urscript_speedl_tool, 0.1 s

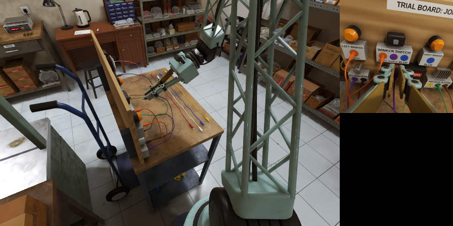R -95 495 595, -79 51 -33, -39 -1 92, 10. Camera 1585, 0 72 69, 100 0 0

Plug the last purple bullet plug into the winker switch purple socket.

speedl(in_tool([0.013, -0.005, 0.088, 0.03, 0.00, -0.01]), a=5)
rq_move(255)
